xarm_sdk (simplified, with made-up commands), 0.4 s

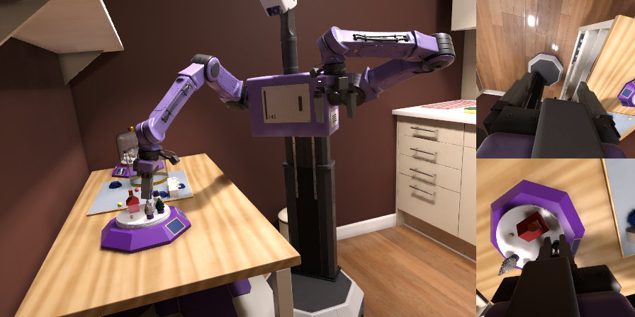R 628 -313 102, 11 -20 -97, -87 -49 0, 17. L 362 250 303, 0 0 -100, 71 -71 0, 94. Base. Camera 1391 497 459, -84 -49 -24, -48 87 -10
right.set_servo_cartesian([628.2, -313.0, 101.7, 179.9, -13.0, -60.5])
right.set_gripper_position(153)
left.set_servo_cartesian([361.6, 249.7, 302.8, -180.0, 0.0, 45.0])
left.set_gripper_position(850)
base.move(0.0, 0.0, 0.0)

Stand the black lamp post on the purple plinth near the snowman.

right.set_servo_cartesian([628.8, -310.2, 94.5, 180.2, -13.0, -60.4])
right.set_gripper_position(4)
left.set_servo_cartesian([361.3, 249.4, 302.9, -180.0, 0.0, 45.0])
